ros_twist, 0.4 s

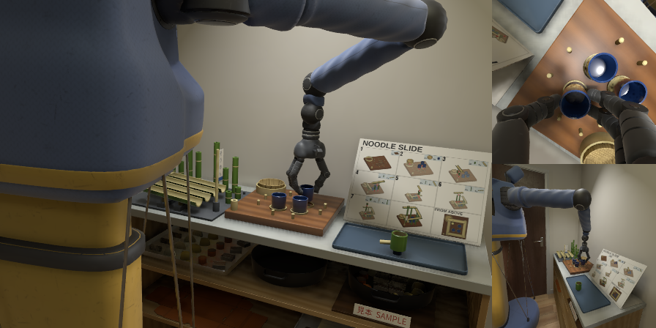R 716 -385 896, -1 -1 -100, -43 90 0, 42, tips 0 -33 176, 15 32 178, -15 32 178. Base. Camera -751 -500 1341, 94 22 -24, 23 -97 3

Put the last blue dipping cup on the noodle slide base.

twist: {linear: {x: 0.000, y: -0.001, z: -0.013}, angular: {x: 0.02, y: 0.00, z: 0.00}}
gripper: {position: 0.027}
thumb: {thumb_x: 0.000, thumb_y: 0.000, thumb_z: 0.000}
index: {index_x: 0.000, index_y: 0.000, index_z: 0.000}
middle: {middle_x: 0.000, middle_y: 0.000, middle_z: 0.000}
cmd_vel: {linear: {x: 0.000, y: 0.000}, angular: {z: 0.000}}
